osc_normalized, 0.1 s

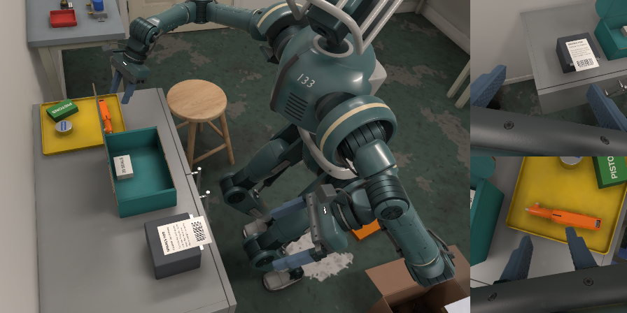R 541 -245 107, 44 16 -89, 47 -88 7, 46. L 325 400 258, 74 -20 -64, -37 -91 -15, 110. Base. Camera 590 692 906, -29 -59 -76, -94 33 11

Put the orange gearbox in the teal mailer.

[0.028, -0.015, -0.005, -0.014, 0.013, 0.144, 0.17, 0.000, 0.000, 0.000, 0.000, 0.000, 0.000, -1.00, 0.000, 0.000, 0.000]
